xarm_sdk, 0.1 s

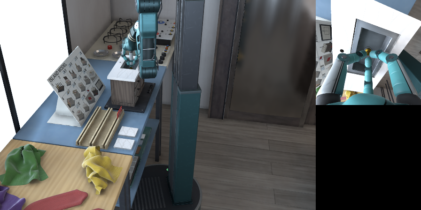R 145 -264 195, 0 0 -100, -85 52 0, 9, tips 0 -14 152, 11 6 152, -11 6 152. Base. Camera 278 1612 1120, -13 -83 -54, -99 15 1
arm.set_servo_cartesian([145.3, -263.5, 195.3, -180.0, -0.1, -121.6])
arm.set_gripper_position(54)
arm.move_thumb(0.0, -13.9, 152.3)
arm.move_index(11.1, 6.4, 151.7)
arm.move_middle(-10.7, 6.2, 151.8)
base.move(0.0, 0.0, 0.0)

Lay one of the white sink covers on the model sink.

arm.set_servo_cartesian([145.3, -263.6, 207.3, -179.9, -0.1, -121.6])
arm.set_gripper_position(92)
arm.move_thumb(0.0, -16.5, 152.7)
arm.move_index(13.5, 7.8, 152.0)
arm.move_middle(-14.5, 7.8, 152.6)
